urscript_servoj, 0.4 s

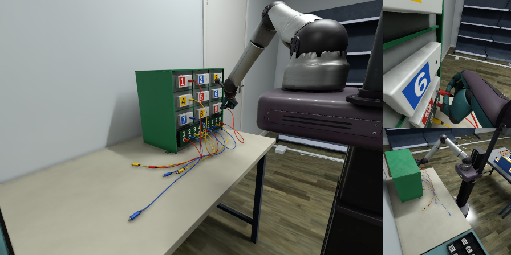R joints 54 66 24 83 54 -32 -13, 572 -441 163, 51 -5 -86, -5 -100 4, 2, tips 19 34 106, 19 57 109, 6 45 63, -10 43 57, -22 41 51. Torso joints 866. Base. Camera -9 576 418, 61 -73 -31, -77 -63 -3
servoj([0.9477, 1.1516, 0.4114, 1.4505, 0.9400, -0.5557, -0.2282])
rq_move(250)
set_thumb([0.019, 0.034, 0.106])
set_index([0.019, 0.057, 0.109])
set_middle([0.006, 0.045, 0.063])
set_ring([-0.010, 0.043, 0.057])
set_little([-0.022, 0.041, 0.051])
set_torso([0.866])
set_base([0.000, 0.000, 0.0000])

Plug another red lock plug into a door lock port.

servoj([0.9312, 1.1596, 0.4057, 1.4235, 0.9714, -0.5501, -0.2525])
rq_move(255)
set_thumb([0.019, 0.039, 0.104])
set_index([0.020, 0.050, 0.105])
set_little([-0.021, 0.041, 0.051])
set_base([0.000, 0.000, -0.0004])
